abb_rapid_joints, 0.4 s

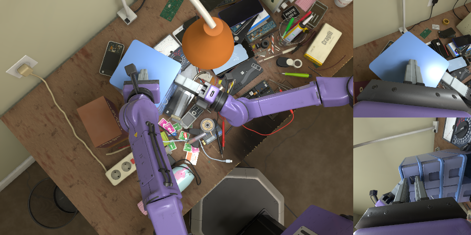R joints 71 49 72 102 145 -55 -125, 632 -143 175, 94 33 0, 0 0 -100, 19. L joints 117 -21 10 56 38 -25 143, 708 -69 220, 52 -43 -74, -64 -77 0, 0. Torso joints 742. Camera 484 6 1073, 8 -7 -99, -67 -74 0
T_ROB_R: MoveAbsJ [71.2,49.5,72.2,101.6,144.8,-55.2,-125.5], vmax, fine, tool0;
T_ROB_R: g_MoveTo 18.9;
T_ROB_L: MoveAbsJ [117.4,-20.6,10.5,55.9,38.3,-24.8,143.1], vmax, fine, tool0;
T_ROB_L: g_MoveTo 0.0;
Set_torso [742.4];

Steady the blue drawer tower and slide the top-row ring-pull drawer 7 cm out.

T_ROB_R: MoveAbsJ [71.2,49.2,72.2,101.1,144.7,-55.0,-125.3], vmax, fine, tool0;
T_ROB_R: g_MoveTo 10.9;
T_ROB_L: MoveAbsJ [116.1,-21.0,9.7,54.5,38.2,-25.7,144.0], vmax, fine, tool0;
